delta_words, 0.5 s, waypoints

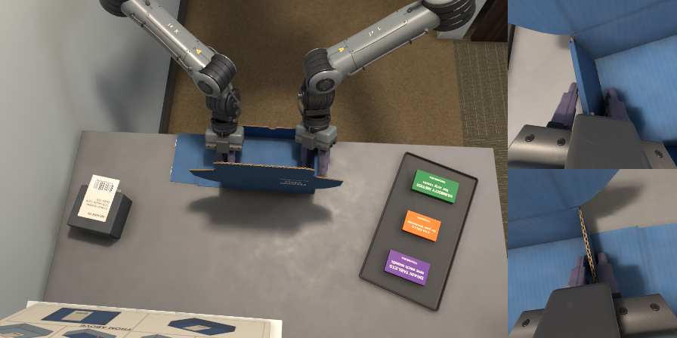R -139 1083 401, -5 83 -55, -100 -1 9, 18. L 101 1066 394, 1 81 -58, -84 33 44, 42. Base. Camera 1903, -5 94 34, 100 6 0

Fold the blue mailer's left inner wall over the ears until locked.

R down 7 away 2 tipaway 0 L left 1 up 6 tipnear 1 cw 1 tipright 1 close 1 B500500500
